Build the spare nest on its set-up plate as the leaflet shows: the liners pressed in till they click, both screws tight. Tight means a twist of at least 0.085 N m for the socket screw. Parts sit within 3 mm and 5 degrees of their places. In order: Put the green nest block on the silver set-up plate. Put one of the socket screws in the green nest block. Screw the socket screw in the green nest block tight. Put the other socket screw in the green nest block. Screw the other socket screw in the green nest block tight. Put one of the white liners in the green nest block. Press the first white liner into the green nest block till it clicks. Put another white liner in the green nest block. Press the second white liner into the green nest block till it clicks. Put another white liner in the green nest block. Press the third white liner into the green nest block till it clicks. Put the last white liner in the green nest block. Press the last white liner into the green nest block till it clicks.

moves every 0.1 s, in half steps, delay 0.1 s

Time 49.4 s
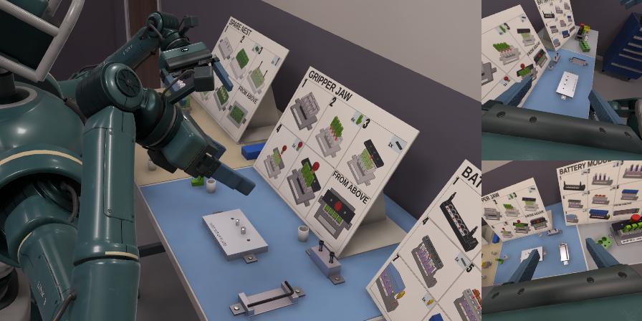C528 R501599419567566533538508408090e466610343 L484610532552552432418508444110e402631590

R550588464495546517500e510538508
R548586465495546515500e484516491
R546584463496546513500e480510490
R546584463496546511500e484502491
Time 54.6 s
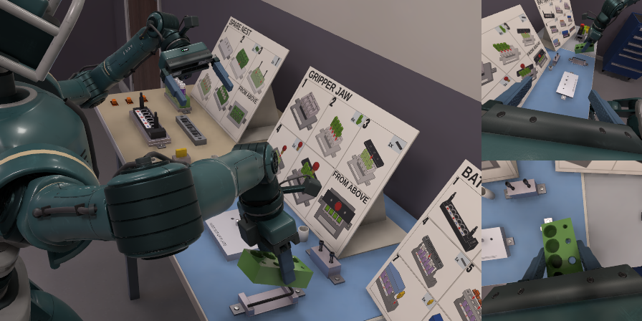C528 R517653435521597509552497415056e480576363 L484610532552552432418508444110e402631590

R465502586518430507500e531518523
R467504583519432505500
R467506585523432502500
R463510588527432501500
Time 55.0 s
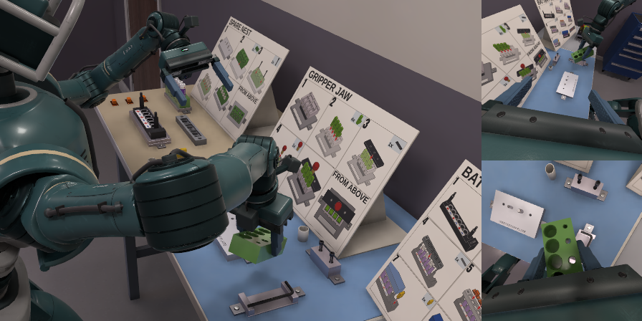C528 R510653453506596528587509451056e486579369 L484610532552552432418508444110e402631590

R463516588528434499500
R463520586529434495500e535520546
R463526588533436492500e535516555
R465530584533440492500e535520557
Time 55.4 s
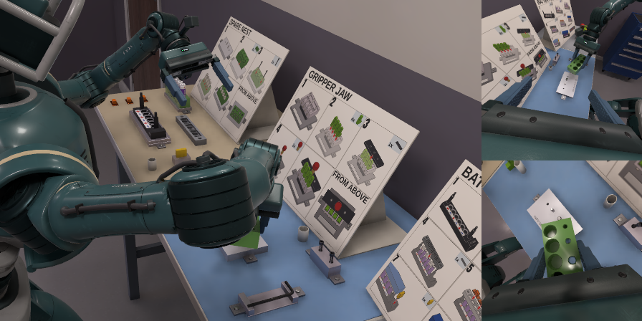C528 R503656471489589545599512501056e494583377 L484610532552552432418508444110e402631590

R475532564529452491500e528526544
R485528539523466492500e519528525
R491516518513482495500e510520510
Re504510501
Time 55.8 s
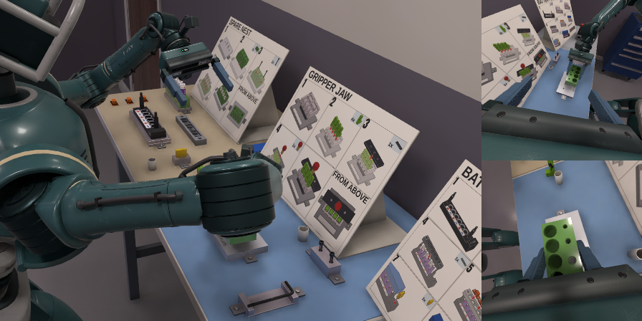C528 R498663485476580556593502537056e500587387 L484611532552552432418508444110e402631590

hold
hold
R500500500
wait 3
R498500500
hold
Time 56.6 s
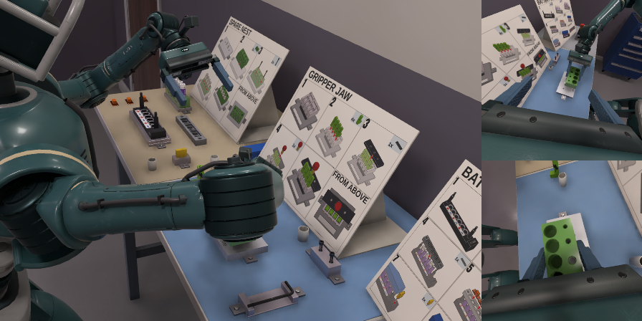C528 R497663485475579557592500539056e500589387 L484610532552552432418508444110e402631590

hold
hold
R502498502
R501500508
R502500512500500502500
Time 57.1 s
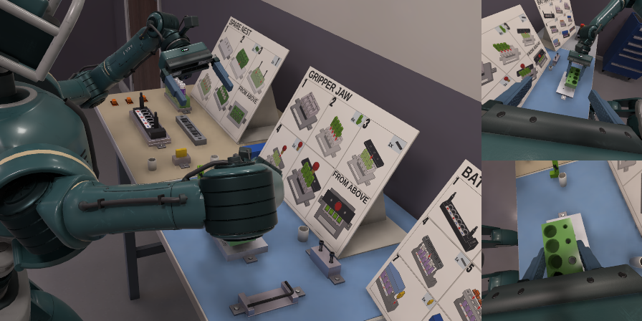C528 R497663486475579557592500539056e501589387 L484610532552552432418508444110e402631590

R502500512
R502500512
R502500512
R502498512
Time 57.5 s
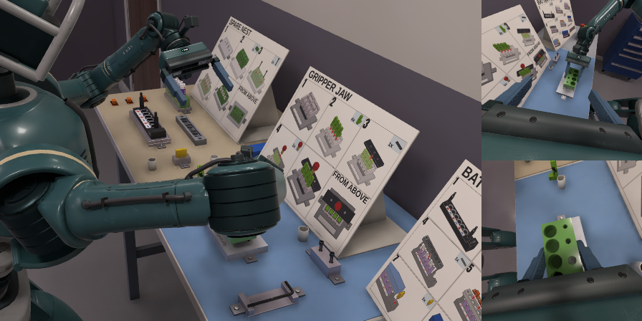C528 R498664488475578557592501539056e502589390 L484610532552552432418508444110e402631590

R502498510
R502500510
R502502512
R501504508500502500500
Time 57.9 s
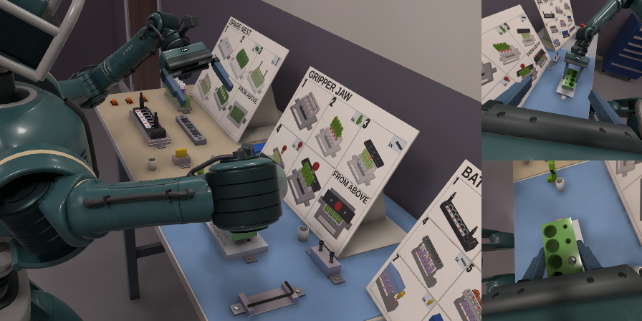C528 R498664491475578557592501539056e502589392 L484610532552552432418508444110e402631590

R501506504e499494508
R500508500e499494506
R500510500e501498506
R500512498e501498506
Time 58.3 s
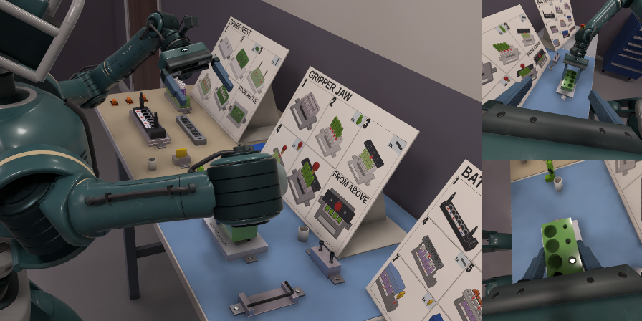C528 R498666492475578557592501539056e503589394 L484610532552552432418508444110e403631590

R500512498e501500506
R500512500e501500506
R500510500e501498506
R500508500e501500504
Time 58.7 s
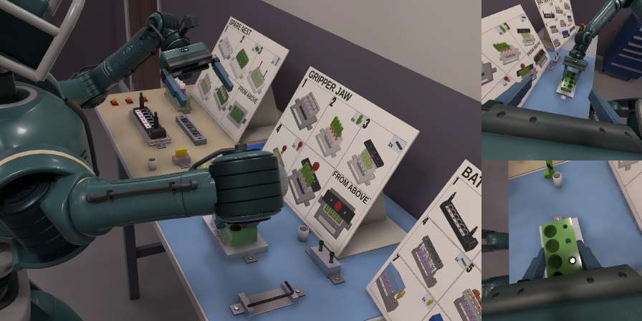C528 R498668492475578557592501539056e503588395 L484610532552552432418508444110e402631590

R500504500e501500504
Re500500500
hold
hold
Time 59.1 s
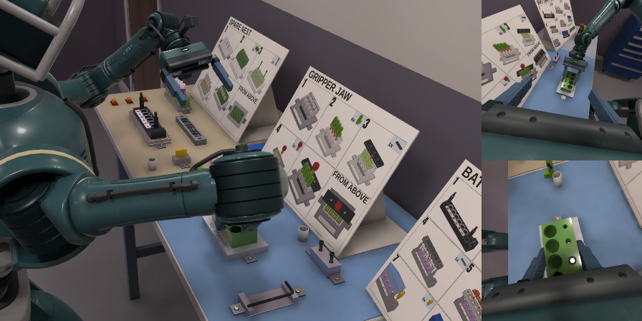C528 R498669492475578557592501539056e503589395 L484610532552552432418508444110e402631590

R500498500500500500500
hold
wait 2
R500500500500500500514
hold
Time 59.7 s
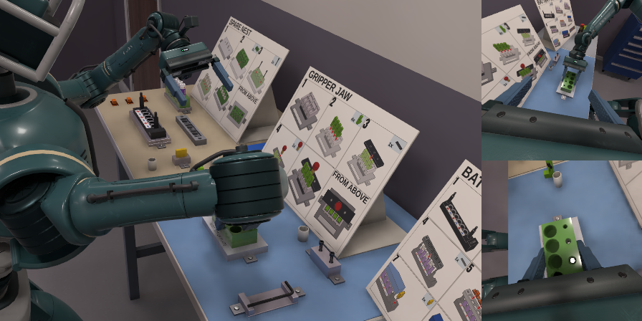C528 R498669492475578557592501539056e503589395 L484610532552552432418508444110e402631590

hold
hold
R500496500
R499472494
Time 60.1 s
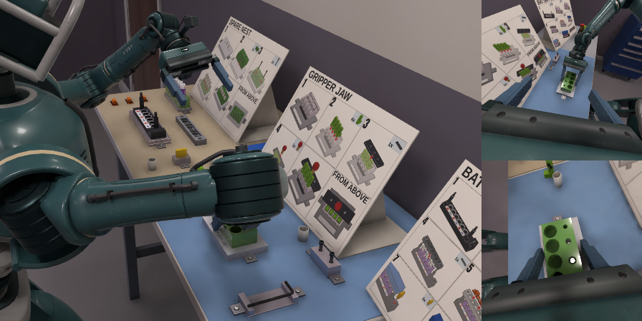C528 R498669492475578557592501539070e503589395 L484610532552552432418508444110e402631590

R497446482498498498500
R491438443491496494500
R488446401486494490500
R487454376484492489500
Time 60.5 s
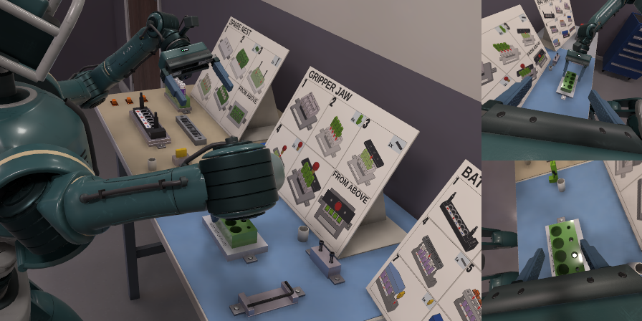C528 R497660486476580555592501540070e499583390 L484610532552552432418508444110e402631590

R486460370484492489462
R486464370482492489500
R486464370482492489500
R485462366481492487500e423556392
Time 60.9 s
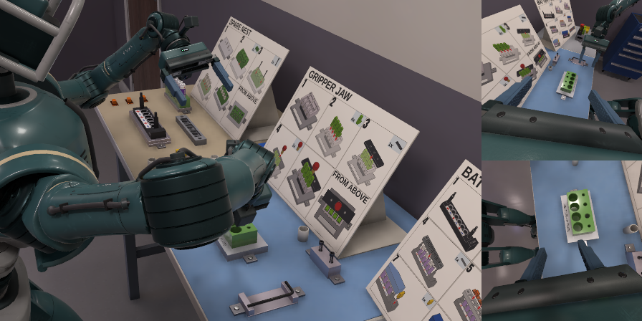C528 R494651460480587545589498545057e485579367 L484610532552552432418508444110e402631590

R486464368482492489500e427588402
R486464368482492489500e434618419
R485466375482492489500
R488472401484492493500
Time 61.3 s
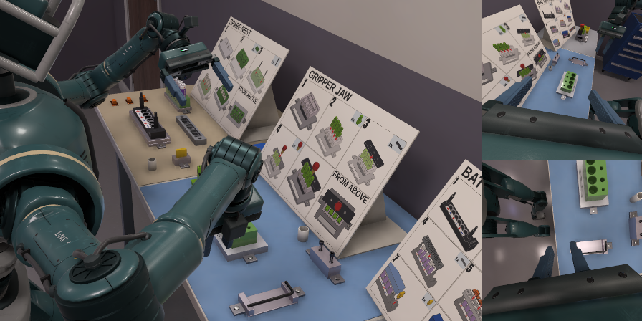C528 R491642432486593533586495550032e469598346 L484610532552552432418508444110e402631590

R493482428487494494500
R497490460
hold
hold
